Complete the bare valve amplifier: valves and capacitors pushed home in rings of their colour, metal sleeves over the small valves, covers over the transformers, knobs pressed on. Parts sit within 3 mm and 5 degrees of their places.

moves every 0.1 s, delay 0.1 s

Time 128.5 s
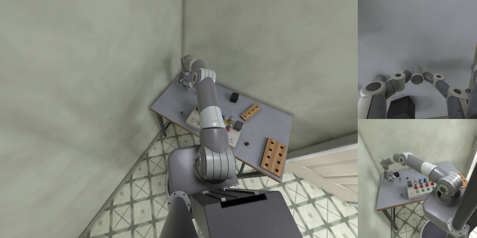C561 R516717461501600507426496567023t500475676i530613666m500521678r470615665e531608367

R512476470499495501500
R514478463499494501500i500498502r500498501
R517478458499492500500
R519478452499491500500i500499501r500498501
R519478448499491500500r500496502
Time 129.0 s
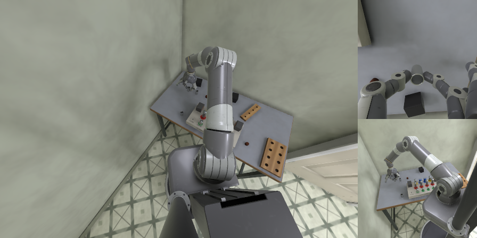C561 R522706445499600508420495560023t500475676i530607670m500521678r470612667e541579358

R521479447499491500500
R521480447498490500500r500496503
R521480446498490500500
R521480446499490500500e519467463
R521480446499490500500
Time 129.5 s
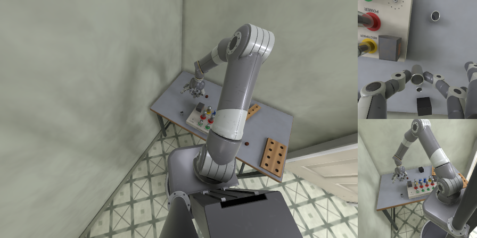C561 R534693413498600508409495542023t500475676i530605671m500521678r470607670e551554340

R522481446498490500500r500501499
R521482446498490500500
R521483446499490500500
R522485445499490500500r500499500
R522490445498490500500
